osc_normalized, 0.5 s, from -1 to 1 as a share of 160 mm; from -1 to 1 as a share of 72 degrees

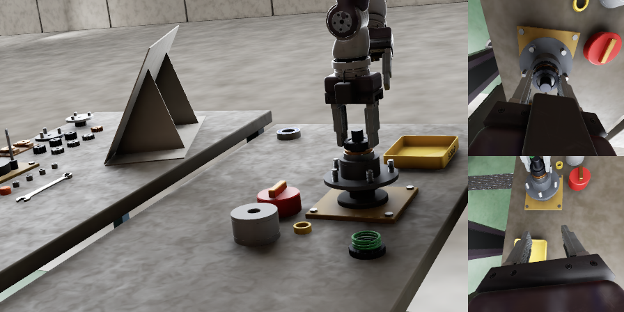R 387 -77 187, -3 64 -77, 100 4 0, 60. L 378 158 131, 0 0 -100, 97 -25 0, 51. Base. Camera 115 1550 520, 33 -90 -27, -94 -31 -12

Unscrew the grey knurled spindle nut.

[0.000, 0.000, 0.000, 0.000, 0.000, 0.000, -0.28, -0.002, -0.001, 0.008, -0.007, 0.001, 0.833, 0.16, 0.000, 0.000, 0.000]
